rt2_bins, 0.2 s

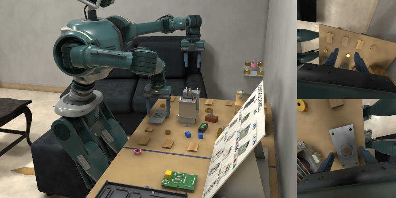R 324 -17 32, 1 1 -100, -100 1 -1, 79. L 437 225 190, -1 1 -100, 100 -1 -1, 49. Base. Camera 686 -1379 649, -27 89 -37, 96 28 -3

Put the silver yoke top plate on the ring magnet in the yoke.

0 128 128 119 128 128 128 72 128 128 128 128 128 128 142 128 128 128
